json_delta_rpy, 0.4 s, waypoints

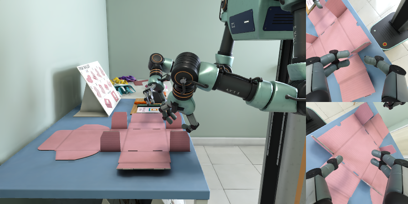R 425 -91 114, -1 67 -74, 61 59 53, 67, tips 0 -42 142, 12 42 142, -12 41 143. L 356 147 113, 1 -55 -84, -78 52 -35, 30, tips 0 24 128, 12 -23 130, -12 -23 129. Base. Camera 434 872 373, 1 -97 -24, -100 -1 0

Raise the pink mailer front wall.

{"right": {"position": {"x": 42.6, "y": 29.2, "z": -6.4}, "rotation": {"roll": -0.1, "pitch": 15.5, "yaw": -16.7}, "grip": 0.52, "thumb": {"thumb_x": 0.0, "thumb_y": 0.1, "thumb_z": 0.1}, "index": {"index_x": 0.0, "index_y": -0.1, "index_z": 0.1}, "middle": {"middle_x": 0.0, "middle_y": -0.5, "middle_z": -0.6}}, "left": {"position": {"x": -0.1, "y": 8.3, "z": 8.3}, "rotation": {"roll": 7.0, "pitch": 16.6, "yaw": 30.1}, "grip": 0.26, "thumb": {"thumb_x": 0.0, "thumb_y": 2.0, "thumb_z": 2.0}, "index": {"index_x": 0.0, "index_y": -1.0, "index_z": 1.5}, "middle": {"middle_x": 0.0, "middle_y": -1.0, "middle_z": 1.5}}, "base": {"forward": 0.3, "left": 0.5, "turn_left": 0.0}}
